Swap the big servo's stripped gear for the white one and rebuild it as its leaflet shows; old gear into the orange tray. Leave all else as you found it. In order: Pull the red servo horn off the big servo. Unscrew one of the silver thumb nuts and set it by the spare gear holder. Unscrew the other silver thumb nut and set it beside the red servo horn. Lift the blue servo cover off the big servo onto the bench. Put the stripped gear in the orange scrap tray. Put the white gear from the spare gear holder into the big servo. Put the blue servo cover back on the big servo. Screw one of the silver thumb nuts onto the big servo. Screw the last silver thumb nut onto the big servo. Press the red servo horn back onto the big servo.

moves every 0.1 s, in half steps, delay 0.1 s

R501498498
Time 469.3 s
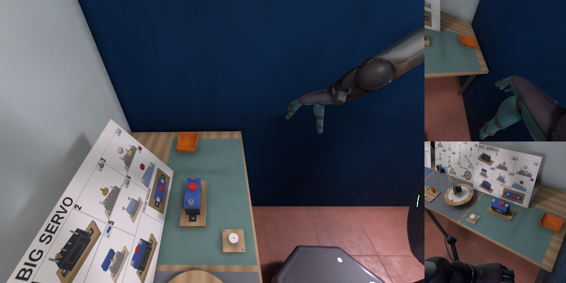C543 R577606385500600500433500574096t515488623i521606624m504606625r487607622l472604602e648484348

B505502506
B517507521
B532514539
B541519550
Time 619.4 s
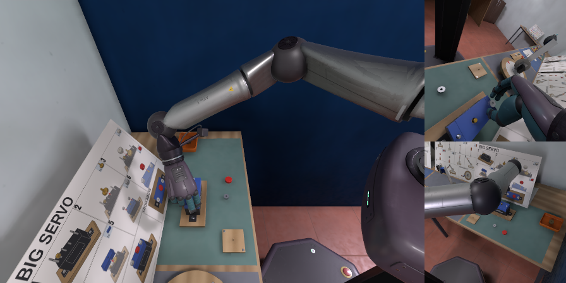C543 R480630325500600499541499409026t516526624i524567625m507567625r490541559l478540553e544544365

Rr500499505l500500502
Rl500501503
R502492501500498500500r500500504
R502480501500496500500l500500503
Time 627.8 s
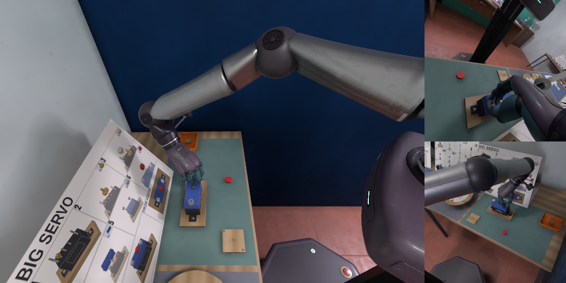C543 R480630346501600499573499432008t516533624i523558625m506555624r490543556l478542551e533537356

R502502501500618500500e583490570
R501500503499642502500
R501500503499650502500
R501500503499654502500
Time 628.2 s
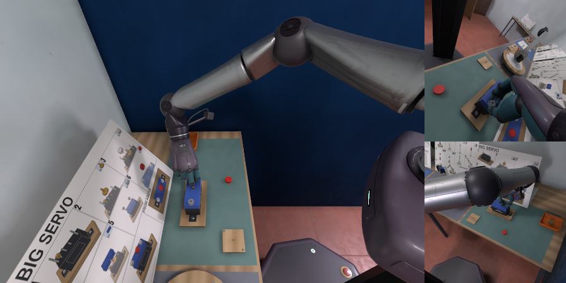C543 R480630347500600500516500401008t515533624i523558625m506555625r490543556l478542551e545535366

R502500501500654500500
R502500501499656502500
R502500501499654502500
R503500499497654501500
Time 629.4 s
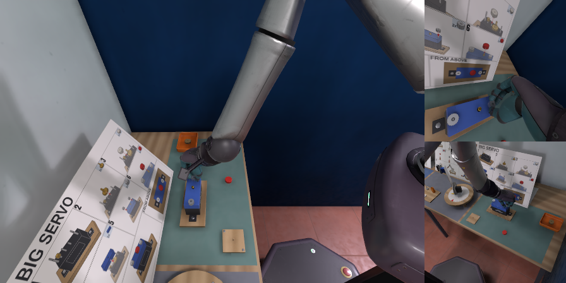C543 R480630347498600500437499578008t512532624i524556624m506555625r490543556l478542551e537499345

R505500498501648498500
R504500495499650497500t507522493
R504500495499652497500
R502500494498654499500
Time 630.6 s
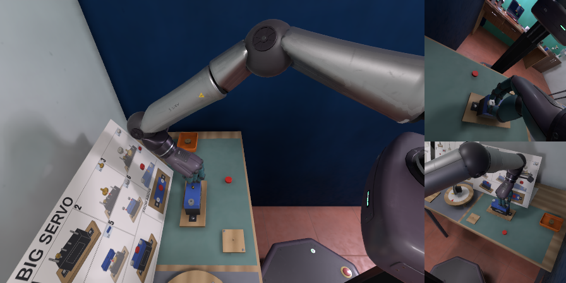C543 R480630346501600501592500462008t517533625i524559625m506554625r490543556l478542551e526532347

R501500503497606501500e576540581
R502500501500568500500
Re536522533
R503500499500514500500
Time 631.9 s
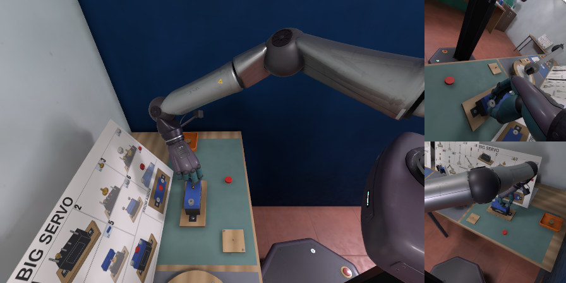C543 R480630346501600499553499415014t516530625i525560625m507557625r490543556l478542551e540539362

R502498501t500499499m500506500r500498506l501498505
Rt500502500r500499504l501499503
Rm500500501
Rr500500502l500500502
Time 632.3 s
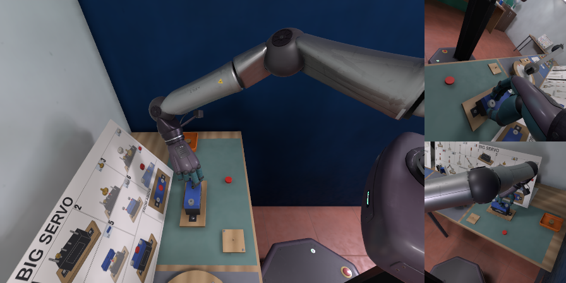C543 R480630346501600500553499415024t516527624i524566625m506566625r490540561l479539556e540539362

R502496501500488500500r500500502
R504490502500468500500r500500502
R504486502500434500500r500500502l500500502
R504484502500396500500r500500502
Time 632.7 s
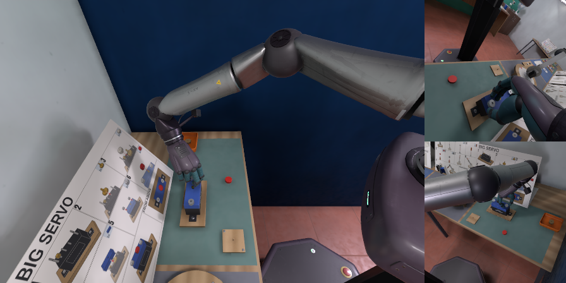C543 R480629347501600499562499421023t516528625i524566625m506566626r490540564l478539558e539539361

R504486502500368500500r500500502
R503490499500352500500l501500501
R503494499500348500500
R503496499503346499500
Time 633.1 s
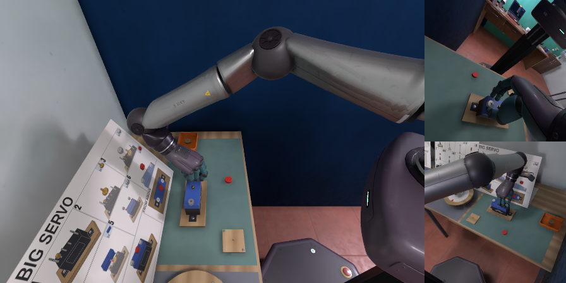C543 R480628347500600499599500484023t516528625i524566625m506566626r490540566l479539559e531536353

R503498499503346499500
R502498501503346499500
R502498501503348499500
R503498499500348500500
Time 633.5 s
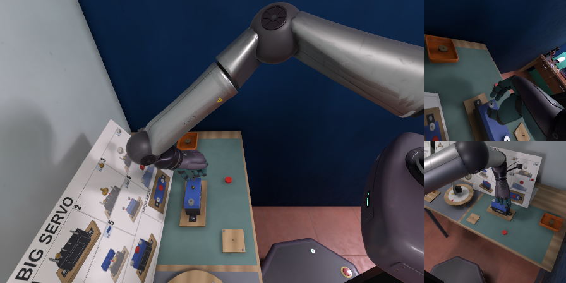C543 R480628347500600500574500567023t516528625i524566625m506566626r490540566l479539560e529526349

R504498500500348500500
R504498500500348500500
R505498498500348500500
R504498495500348500500
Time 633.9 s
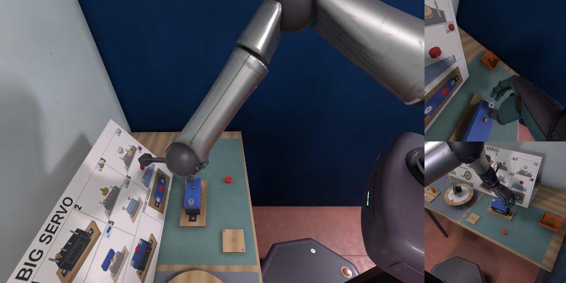C543 R480628347500600501494499600023t516528625i524566625m506566626r490540566l479539560e534513351

R506498496500348500500e578452547
R506498496499348502500
R507500499497348501500
R507498499497348501500
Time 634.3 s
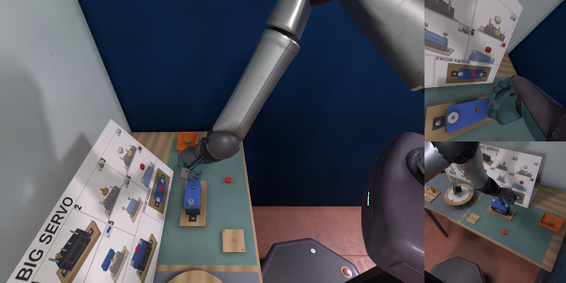C543 R479627347500600501419499558023t516528625i524566625m506566626r490540566l479539560e546504357

R509500499498348499500
R508500501499348502500
R507500503499348502500e541562550
R506500507499348502500e509572534
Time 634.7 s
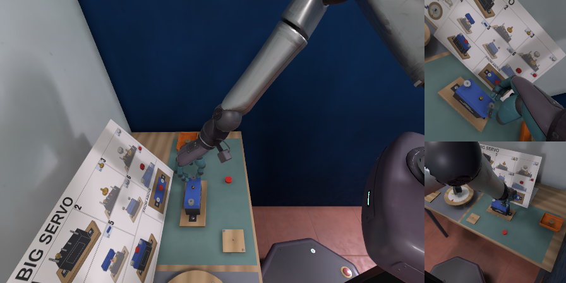C543 R480628346500600500404500473023t516528625i524566625m506566626r490540566l479539560e558505366

R504498506497348501500
R503498503498348499500
R503498503499348497500
R504498502499348497500
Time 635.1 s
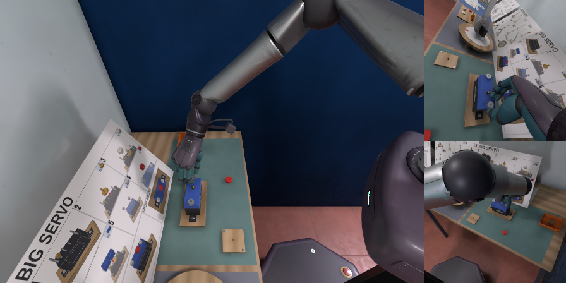C543 R480628347499600500461500408023t516528625i524566625m506566626r490540566l479539560e557517370

R502498501499348497500
R502498501499348497500
R500500500499368497500
R501504498499398497500
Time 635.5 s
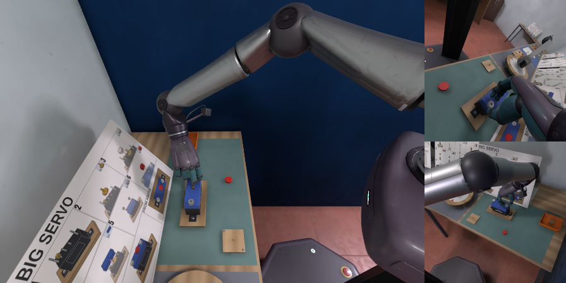C543 R481628347499600500547500412023t516528625i524566625m506566626r490540566l479539560e540528361

R501508498501436498500
R503514499501466498500
R502514501
hold
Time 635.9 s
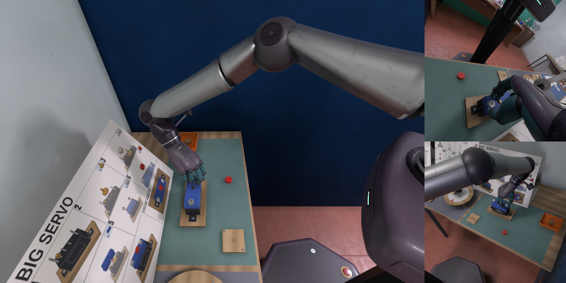C543 R480629347500600499576499436023t516528625i524566625m506566626r490540566l479539560e531532353

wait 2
Rt499502500m500498500
Rt499506500i500496501m500494500
R504496500
Rt500506500i500495500m500494500
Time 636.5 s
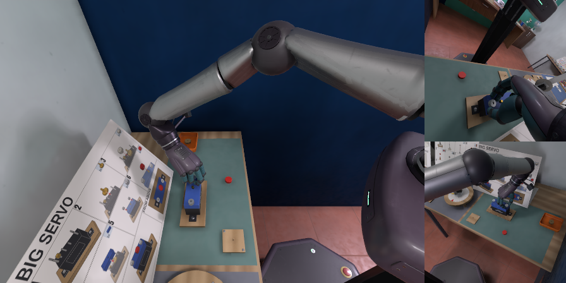C543 R480630347501600499577499436020t515530625i524566625m506564626r490540566l479539560e531534352

Rt500501499i500493499m500494499
Ri500493499m500494499
Rm500499499
Rt501508499i499499500m500498499
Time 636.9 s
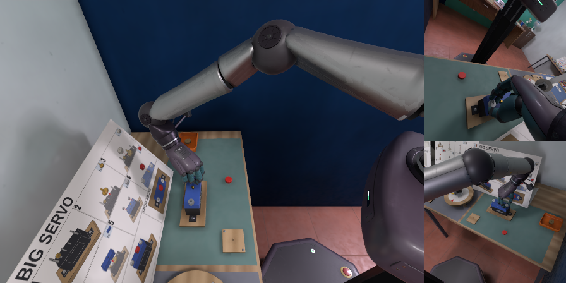C543 R481630347501600499577499436012t514530625i524558625m507557626r490540566l479539560e531533353

R501498503t502516496i499497498m499495497r500500498l500500498
Rt502521493i498494497m499491496r500500497
Rt502516495m499492497l501500497
Rr500500497
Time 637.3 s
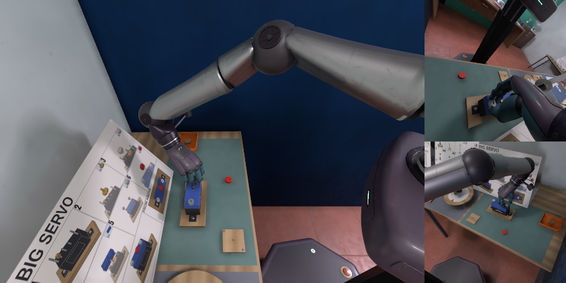C543 R480630347501600499577499436009t515534624i524558625m506558625r490540564l479539558e531533353

Rt501514496r500500497l501501498
Rl500500498
Rr500500497l500500498
R503498499500512500500
R503498499500532500500t501515495r500501497l500501498
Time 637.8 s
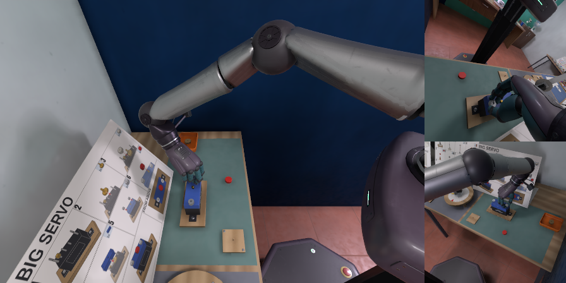C543 R480630347501600499577499436010t515533625i524558625m506557626r490540560l479540555e531533353

R503498499500564500500
R503498499499600502500
R503498499499626502500i499494498r500501498l500501498
R503498499499638502500
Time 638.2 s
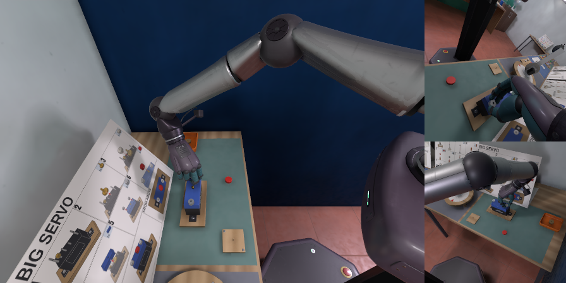C543 R480630347500600500545500411010t515533625i524558625m506557625r490541558l479541553e536532358

R503498499500642500500t501517494i499493498m500492496
R503498499500642500500t501519493i498492497m500491495r499501499
R503498499499642502500t501521492i498491497m500490495
R503496499499642502500r500501499
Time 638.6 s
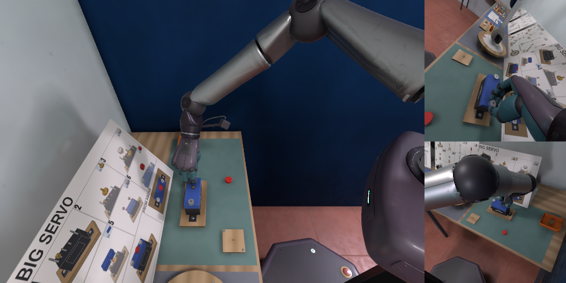C543 R480630347500600500465500406009t514533624i524557625m506557625r490542556l478541551e551523369

R502496501499644502500
R500496500499644502500t504521492
R500498500499642502500
R500498500502642501500e460456461
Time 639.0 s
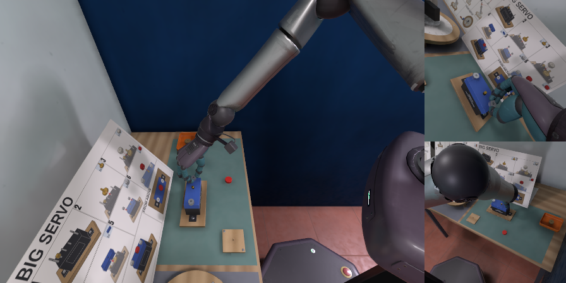C543 R480630347500600499407499463009t513533624i524557625m507557625r490543556l478541551e560512370

R502498501502642501500
R502498501503642499500
R503496499503642499500
R503496499503642497500
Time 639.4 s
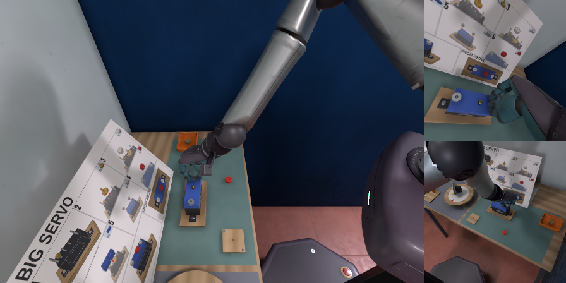C543 R480630347499600499410499544009t513533624i524557625m507557625r490543556l478541551e553507364

R503496499503642497500e414528441
R503498499501642498500
R503498499501642498500
R501496498501642498500
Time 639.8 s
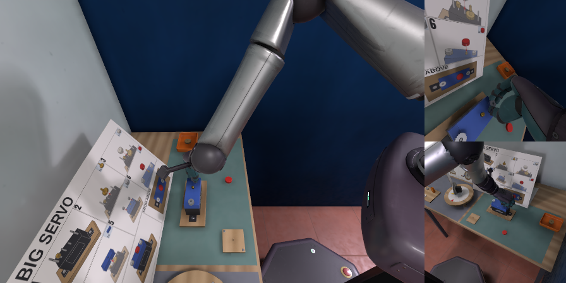C543 R480630347499600500473500596009t513533624i524557625m507557625r490543556l478541551e539510354

R501498498501642498500
R501498498499642497500
R501498498498642499500t505522493
R501498498498642499500
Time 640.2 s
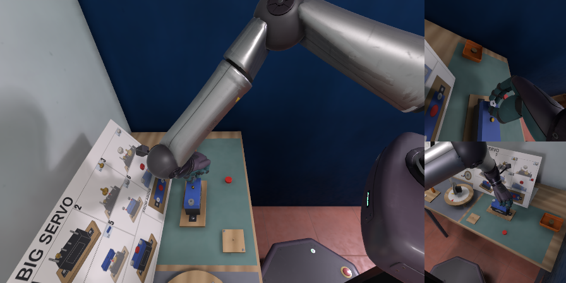C543 R481630347500600501553500585009t514533624i524557625m507557625r490543556l478541551e530520349

R501498498500642500500
R500498500498642499500
R502498501498642499500
R502498501498642499500
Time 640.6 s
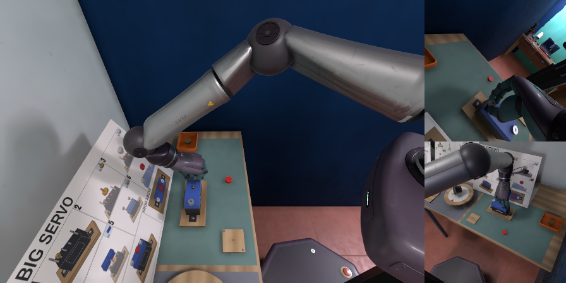C543 R480630347500600500599500517009t515533625i524558625m507557625r490543556l478541551e528532348

R502498501500642500500
R502498501500642500500
R502498501499626502500
R504496502499598502500
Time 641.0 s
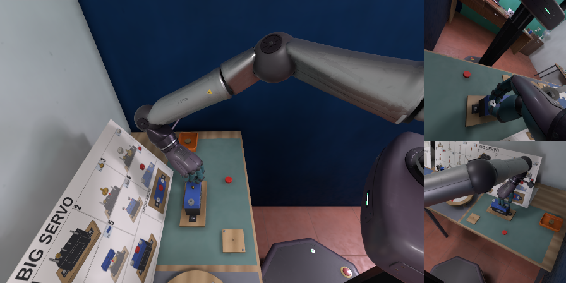C543 R480630347501600500579499439009t515533625i524557625m507557625r490543556l478541551e533539355

R502496501499564502500
hold
hold
hold
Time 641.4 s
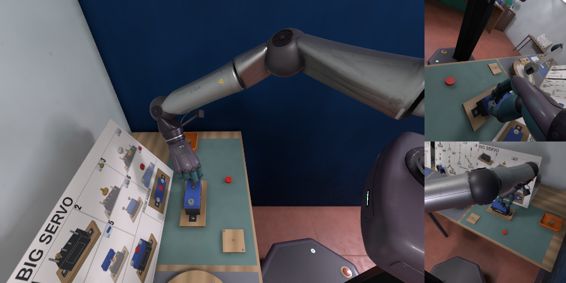C543 R480630347501600499552499414009t515533625i524557625m506557625r490543556l478541551e541539363

Rt502518494i498493498m499491496
Rt502515495i499495498m499492497
Rt501511497i499496499m500495498
Rt500503499i500498499m500498499
Rt500499500i500501500m501501500
Rt500497500i500503500m500503500
Rt500495500i500505500m500506500r500500501
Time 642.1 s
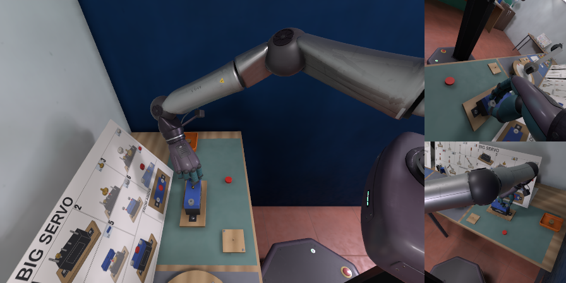C543 R480630347500600499552499414012t514532625i524559625m506558626r490543556l478541551e541539363

Rt501494500i500507500m500508499r500497503l501498503
Rt501497500i500505500m500506500r500498506l500498505
Rm500502500r500499504l500499504
Rt500501500r500500506l500500502
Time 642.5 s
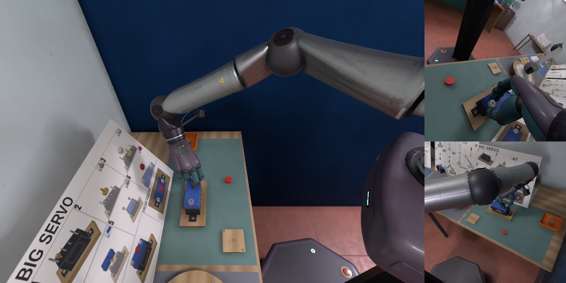C543 R480630347500600499552499414024t515526625i524565625m507566625r490540559l479540554e541539363

Rr500501504l500500502
R504498500500496500500
R503492499500480500500r500500502
R503486499500454500500l501500502
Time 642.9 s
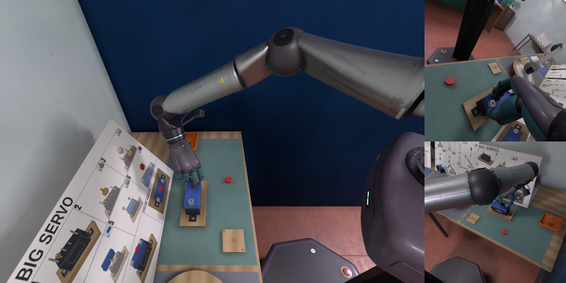C543 R480630347500600499552499415024t515527625i524566625m506566626r490541564l478539557e541539363

R500484500500414500500
R503486499500380500500
R501490498500360500500l500500501
R503494499503350499500
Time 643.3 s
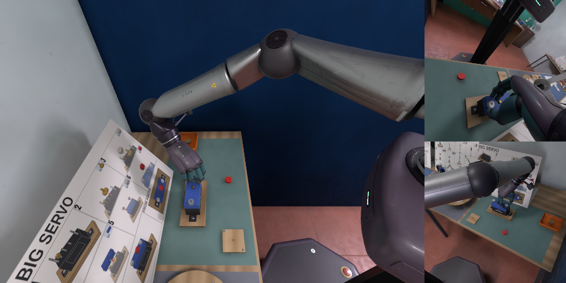C543 R480628347500600499582500443024t515527625i524566625m506566626r490540566l479539559e534538357

R503496499503348499500
R502496501503348499500
R502496501501348498500
R502498501501348498500
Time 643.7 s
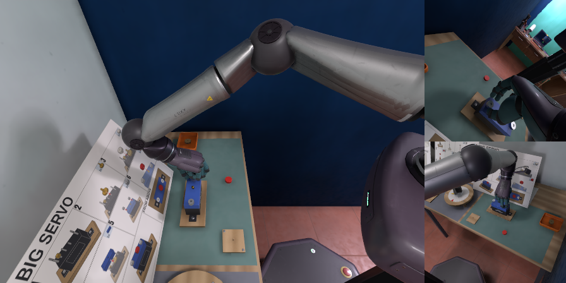C543 R480628347500600500597500526024t515527625i524566625m506566626r490540566l479539559e529531350

R503498499500346500500
R503498499500348500500
R504498500500348500500
R505498498502348501500
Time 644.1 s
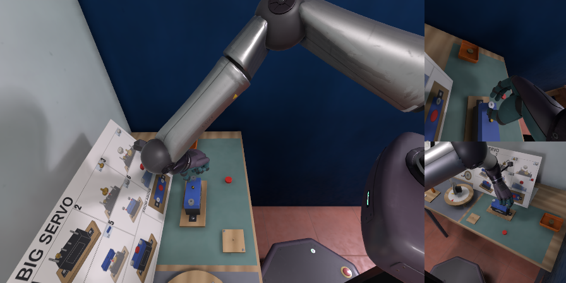C543 R480627347500600500540500592024t515527625i524566625m506566626r490540566l479539559e531518350

R505498498500348500500e565438537
R506498496499348502500
R505498498499348502500e585458552
R506498496499348502500e589472556
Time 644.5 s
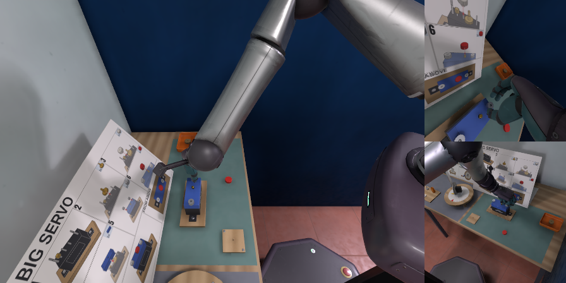C543 R480627347500600501454499589024t515527625i524566625m506566626r490540566l479539559e541507355

R506498496500348500500
R507498499498350499500
R506500501498350499500
R507500503497348501500
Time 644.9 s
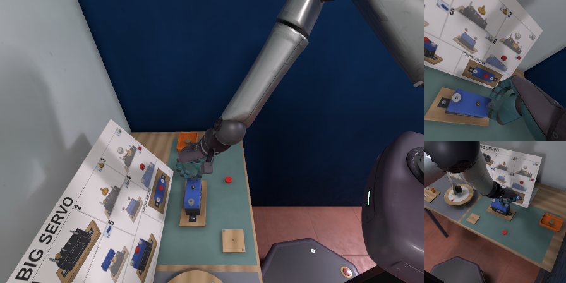C543 R480627346500600501402499520024t515527625i524566625m506566626r490540566l479539559e554503363

R507500505497348501500e526562540
R506500507497348501500
R505498504497350501500
R503498503498350499500
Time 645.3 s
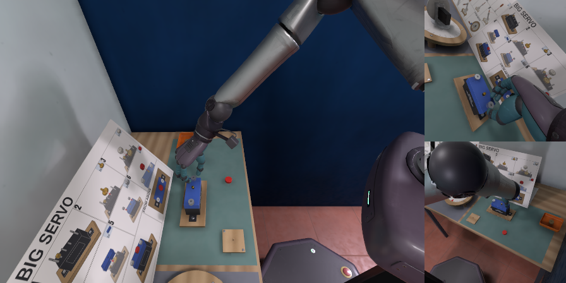C543 R480628347500600501423500436024t515527625i524566625m506566626r490540566l479539559e559511369

R503498503498350499500
R501498503499348497500
R500498500499348497500
R500498500501356498500
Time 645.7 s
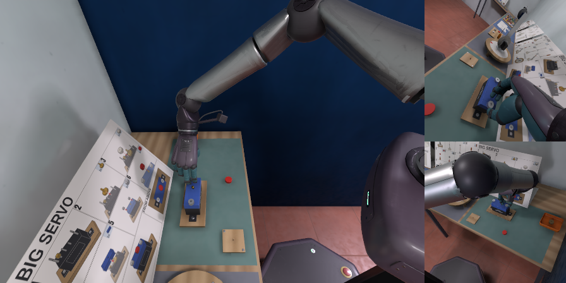C543 R481628347499600500501500400024t515527625i524566625m506566626r490540566l479539559e547524366

R501502498501382498500
R501506498501416498500
R501512498499452497500
R502514501
